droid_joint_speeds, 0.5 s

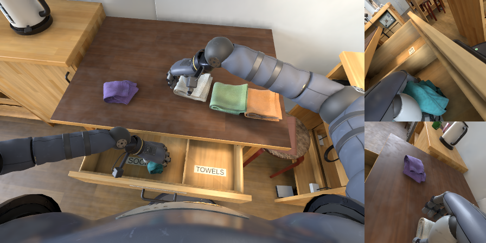R joints 59 28 -72 99 60 -59 8, 519 6 886, -1 1 -100, 53 85 0, 50, tips 15 14 125, 21 79 125, 4 79 125, -13 80 122, -28 82 109. L joints 37 47 -88 104 74 -36 -50, 304 99 677, 0 -1 -100, 13 99 -1, 26, tips 15 -24 125, 21 -66 126, 4 -66 126, -13 -61 122, -28 -62 110. Torso joints 704. Base. Head 0 62. Camera 115 0 1396, 47 0 -88, 0 -100 0

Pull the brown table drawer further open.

[0.00, 0.00, 0.00, 0.00, 0.00, 0.00, 0.00, 0.47, 0.000, 0.000, 0.000, 0.000, 0.000, 0.000, 0.000, 0.000, 0.000, 0.000, 0.000, 0.000, 0.000, 0.000, 0.000, 0.00, 0.00, 0.00, -0.01, 0.00, 0.00, -0.01, 0.00, 0.001, 0.076, -0.016, 0.000, -0.081, -0.016, 0.000, -0.082, -0.013, 0.002, -0.092, -0.014, 0.003, -0.081, -0.025, 0.000, 0.000, 0.000, 0.000, 0.00, 0.00]
